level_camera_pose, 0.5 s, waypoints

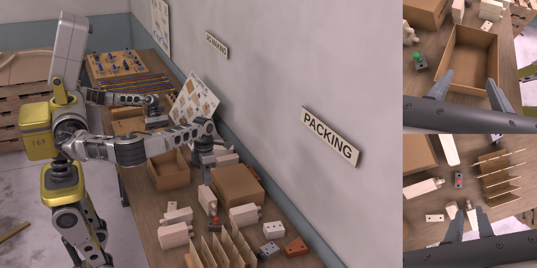R 18 880 1109, 6 98 -16, 30 -17 -94, 24. L -188 1001 1556, 26 67 -69, -94 0 -35, 63. Base. Camera 1136, 0 53 85, 100 0 0
R504720527506598484530483406024 L453750639526567431406500465063 B500500500

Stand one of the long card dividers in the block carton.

R517739511508597479441487420024
